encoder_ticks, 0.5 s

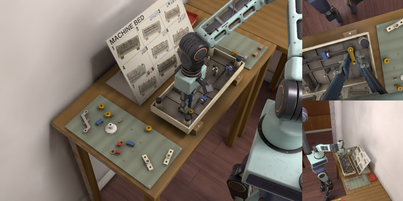R joints 77 63 80 137 -77 64 69, 348 -67 93, 0 0 -100, 25 97 0, 18. Torso joints 442. Base. Camera 160 663 1093, 25 -56 -79, -92 -40 -1
2927,2760,2962,3606,1175,2773,2828,18,442,0,0,2048

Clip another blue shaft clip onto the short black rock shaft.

2765,2745,2982,3509,1240,2805,2919,18,441,0,0,2048
